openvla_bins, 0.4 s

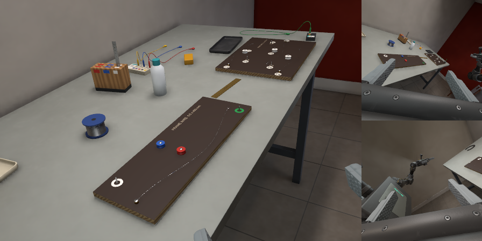R 487 -329 610, -54 53 -65, -71 13 69, 110. L 74 70 228, -14 -44 89, 91 -41 -7, 110. Base. Camera 1253, -9 -85 -51

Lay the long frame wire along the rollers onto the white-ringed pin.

128 128 128 128 128 128 255 128 128 128 128 128 128 255 136 128 123
